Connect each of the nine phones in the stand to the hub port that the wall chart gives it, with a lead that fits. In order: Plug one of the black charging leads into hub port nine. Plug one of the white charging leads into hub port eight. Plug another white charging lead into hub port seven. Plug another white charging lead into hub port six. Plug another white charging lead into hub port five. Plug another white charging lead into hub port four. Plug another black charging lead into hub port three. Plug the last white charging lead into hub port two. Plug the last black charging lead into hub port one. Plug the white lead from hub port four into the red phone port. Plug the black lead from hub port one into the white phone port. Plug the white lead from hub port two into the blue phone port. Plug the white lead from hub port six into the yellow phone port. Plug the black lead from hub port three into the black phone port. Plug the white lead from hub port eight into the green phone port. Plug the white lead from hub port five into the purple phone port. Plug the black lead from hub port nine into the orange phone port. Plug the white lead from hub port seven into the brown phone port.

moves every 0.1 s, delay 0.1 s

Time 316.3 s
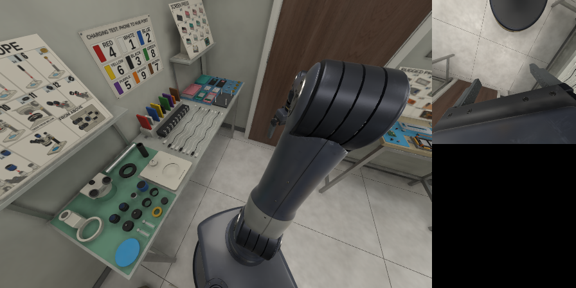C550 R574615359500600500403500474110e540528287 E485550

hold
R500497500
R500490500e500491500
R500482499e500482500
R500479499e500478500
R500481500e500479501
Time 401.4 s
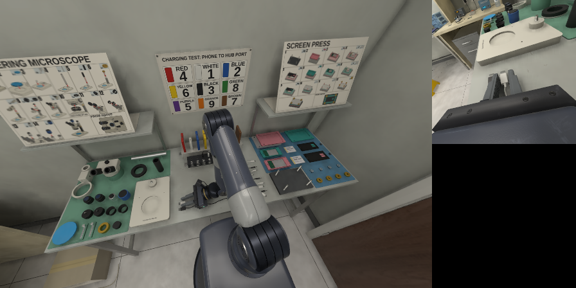C549 R457688316410541483481499598022e502582344 E488548

R500501500501500499478
hold
hold
R500501501500500500500
hold
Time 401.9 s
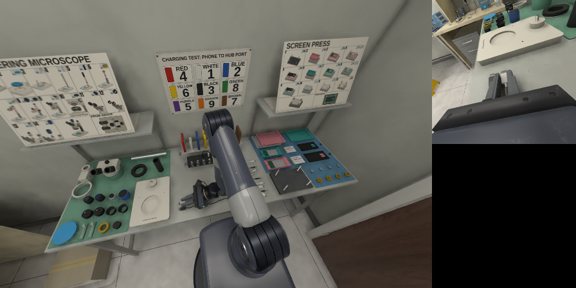C549 R457688316411541483481499598015e502582344 E488548

hold
hold
hold
R503493502501500498500
R507484502502501495500
R514473502504501488500
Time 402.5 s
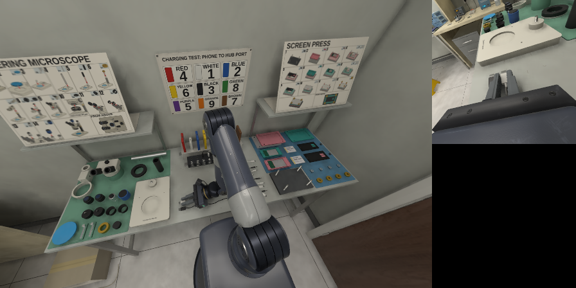C549 R458686316411543483481499598015e503580343 E488548

R520467506505501481500
R520470514506501477500
R515479524507501475500
R510487535507501474500
R506493543507502475500
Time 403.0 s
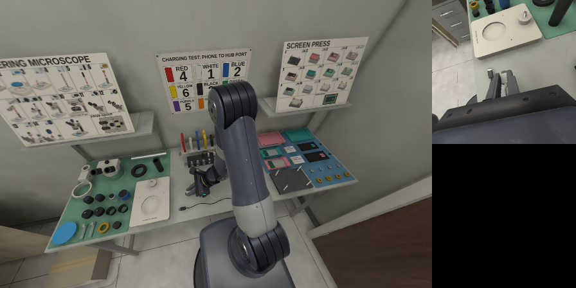C549 R466672324435575491482496598015e510547319 E488548

R503496543507502477500
R502496540507502479500
R502496538507501480500
R503497537506501480500
R504498537506502480500
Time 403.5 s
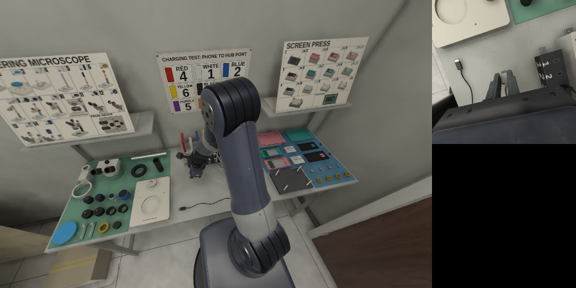C549 R468670346470595503482491598015e508541308 E488548

R505498540506502478500
R505498544507502475500
R505500546508502473500
R505504544508502473500
R505508535507502476500
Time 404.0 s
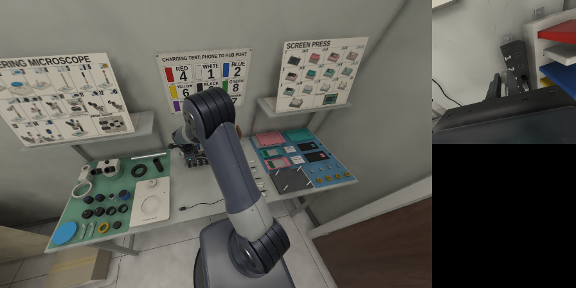C549 R470669370515598516480487597015e497548313 E488548

R504510525506501481500
R503508514504501488500
R502504504
R502501499500500498500
hold
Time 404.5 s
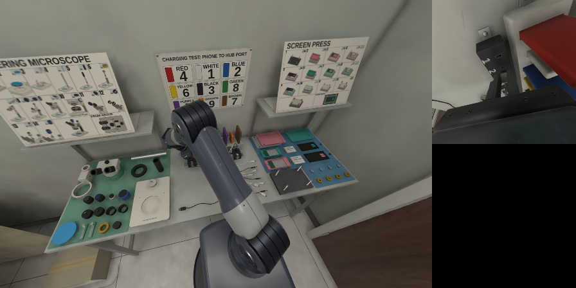C549 R471672380538590523479484596015e487560320 E488548

hold
R502504501
R502507502499500501500
R502508501
R501506500
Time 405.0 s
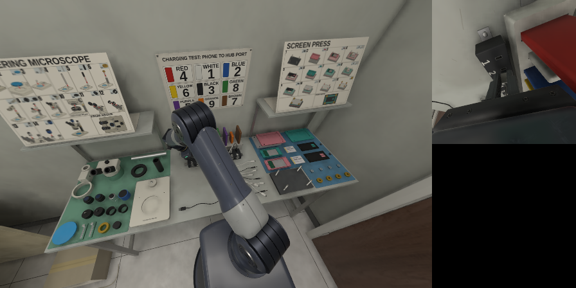C549 R471675380538590522479485597015e487562321 E488548

R501508499
R501511499
R501510499
hold
R502504499
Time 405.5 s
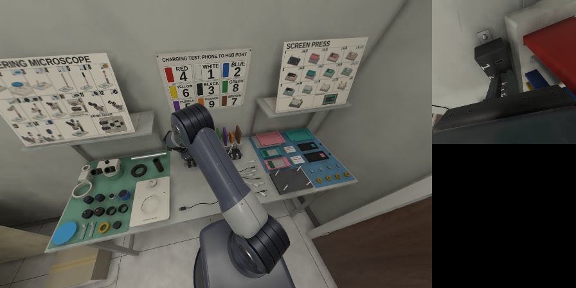C549 R471677381538589523479485596015e485564323 E488548

R502501499
R502500499
hold
hold
R501500499500500500510
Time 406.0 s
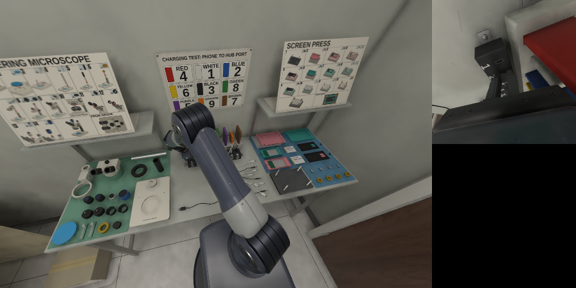C549 R471677381538590522479485597015e486563322 E488548

R501500499500500500503
R504493499
R508480499
R509477497
R508487494
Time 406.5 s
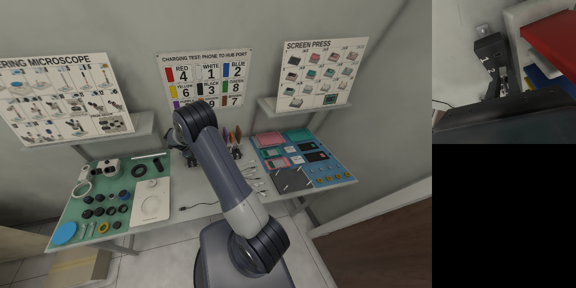C549 R473672380537590522479485597018e488561321 E488548

R506498494
R503505497
R502508500
R501509503
R501509504
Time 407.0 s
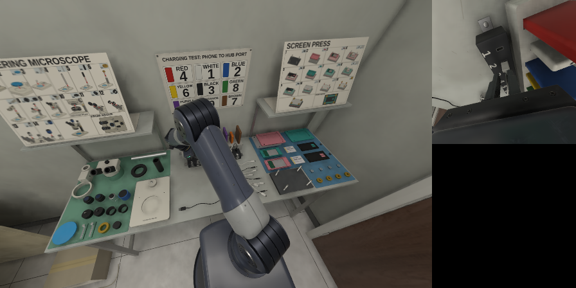C549 R474672379538590522479485597018e489559320 E488548

R502508503
R502507502
hold
hold
R502507501499500500500
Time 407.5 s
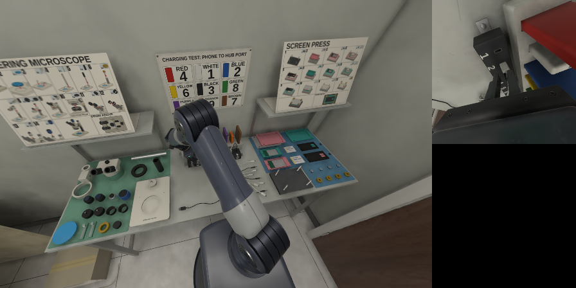C548 R474673381538590523479484597018e488560321 E488548

R502505501499500500505
R502499500
R499493499499500502500
R488489497498500508500
R480489492497500513500
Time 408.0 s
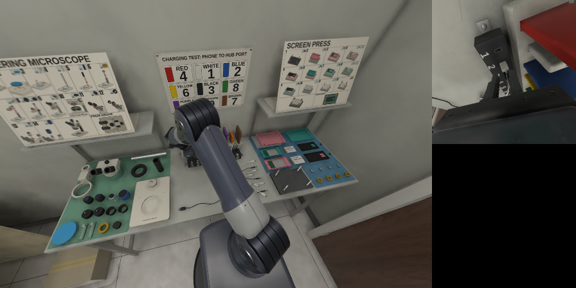C549 R473671380535591521479485597023e489559320 E488548

R483490484497500514500
R489492474496499515500
R494496462494499520500
R499501453493498525500
R504506451493498525500
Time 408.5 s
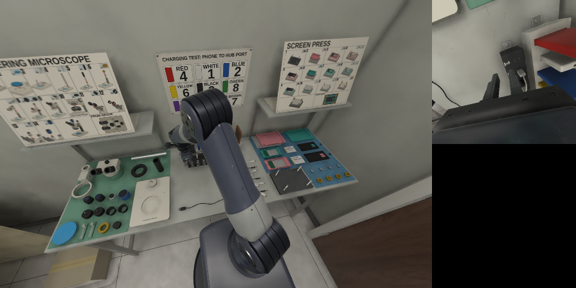C549 R466668366504599513482488598023e496549313 E488548

R508509454493499523500
R508509458494499521500
R508508461495499519500
R508508464495498518500
R508509463494498518500
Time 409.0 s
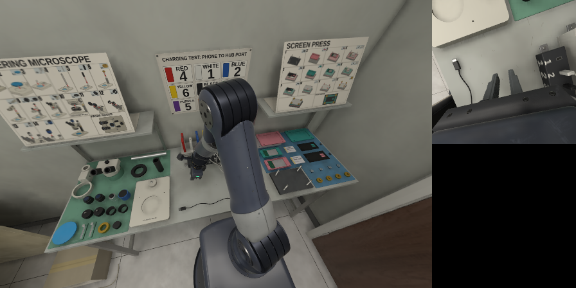C549 R469673342465593502484492598023e507542309 E488548

R508509462494498519500
R507509462495498520500
R508510457494498522500
R506512454493498525500
R496513463493498526500
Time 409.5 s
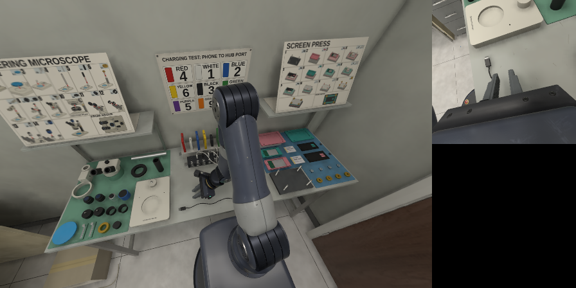C549 R473678320432573490482497598023e512549323 E488548

R488514475494498525500
R485513485495499521500
R486510493496499515500
R491504497498499507500
hold
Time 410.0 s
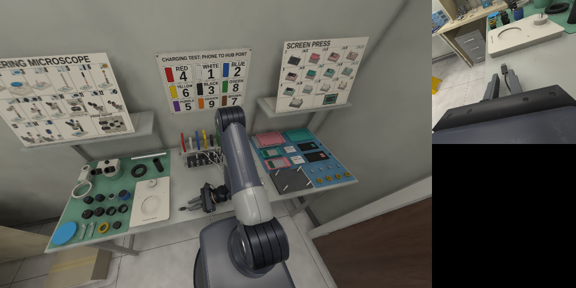C549 R467685310411542483481499598023e513580346 E488548

R501500499
hold
R499501500
R494503500500498501500
R490506500500497501500
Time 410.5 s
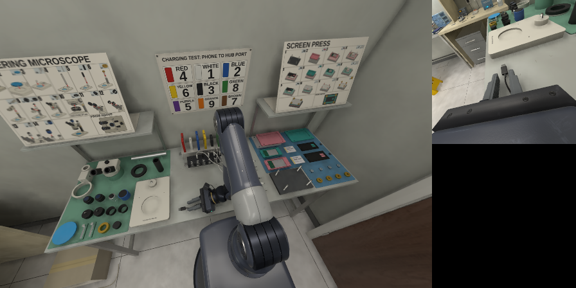C549 R466686310411541483480499598023e512582347 E488548

R488505499
R488502497
R489501496
R491501497
R495502499
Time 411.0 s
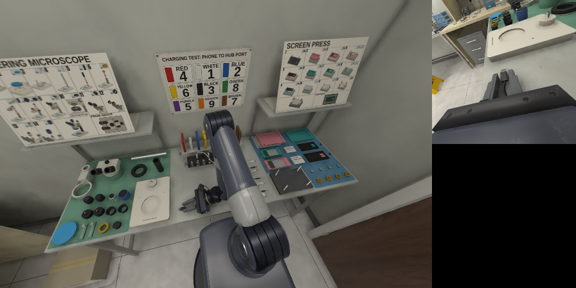C549 R459688309411541480478499598023e503584345 E488548

R499503500
R500503500
R500503500501500499500
hold
hold
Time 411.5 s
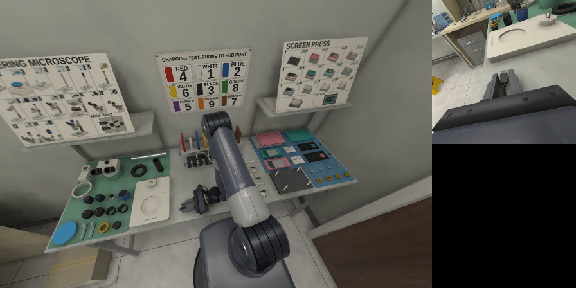C549 R458688309411540480478499598023e501584345 E488548

R500502500501500499477
R500501500
hold
hold
hold
hold
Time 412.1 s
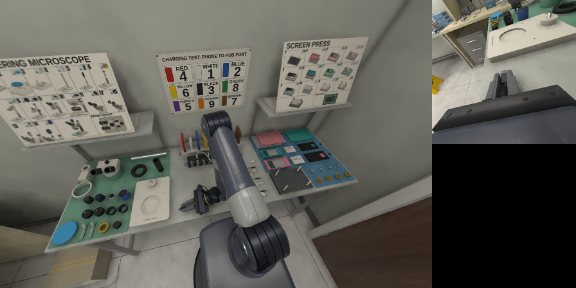C549 R458688309411541480478499597015e501584344 E488548

hold
R503493501501500498500
R506484502502500496500
R514473503503501489500
R520466506505502482500
R518470515507501477500
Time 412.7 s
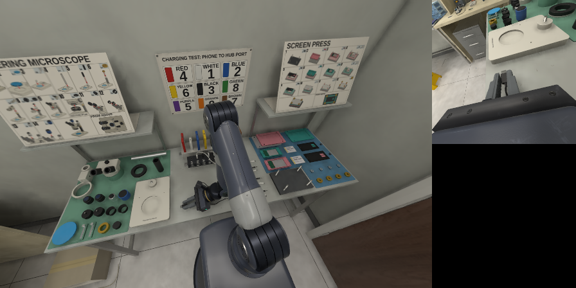C549 R463679310416552483479498598015e505571339 E488548

R512478527507501474500
R504487537507502475500
R499493544507503476500
R496496545507502478500
R496497541507502480500
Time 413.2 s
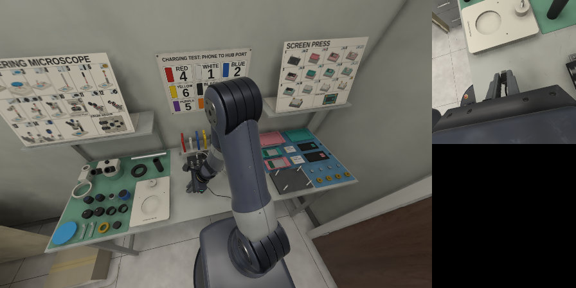C549 R466671328448585494480495598015e509541310 E488548

R497497537506502482500
R497497536506502482500
R498498537506502481500
R498498540506502480500
R498498544507502477500
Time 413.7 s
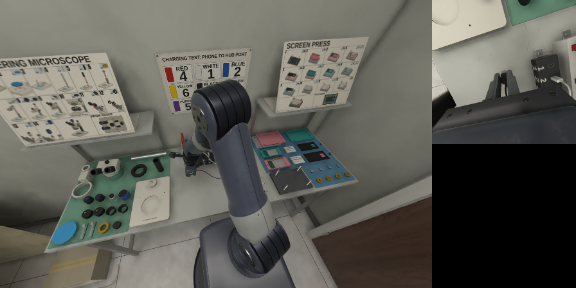C549 R464669349481598505481491598015e503541307 E488548

R498498548508502474500
R499501549509503473500
R500506543509503475500
R500509532507502479500
R500510521505501484500
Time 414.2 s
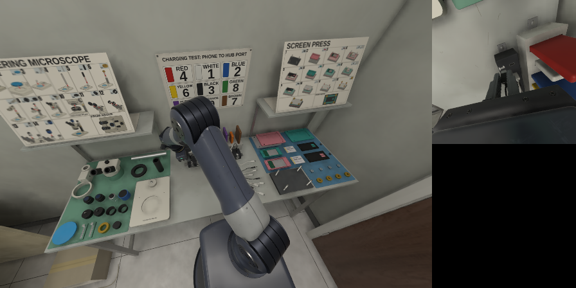C549 R462670374527594520480486597015e489555315 E488548

R501506509503500491500
hold
R502499499
hold
hold
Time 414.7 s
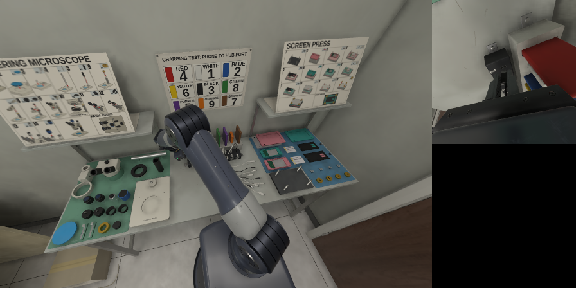C549 R462672378537590523479484596015e483563319 E488548

hold
R502500499
hold
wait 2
R501502501499501500500
R501506502
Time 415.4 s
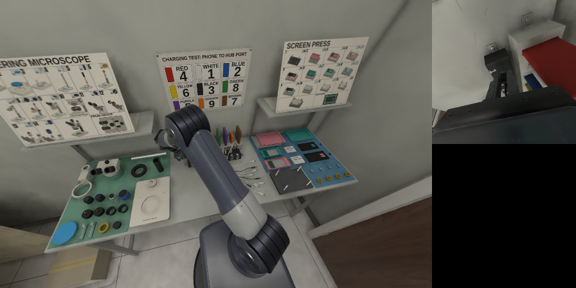C549 R462673378537590522479485597015e483563319 E488548

R501507501
R501506500
R501507500
R501510499
R501510499500500500500
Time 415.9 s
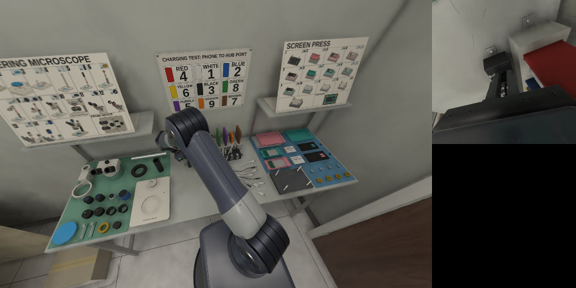C549 R462676379538590522479485597015e482566321 E488548

R501509499
R501504499
R502501499
R502500499
hold
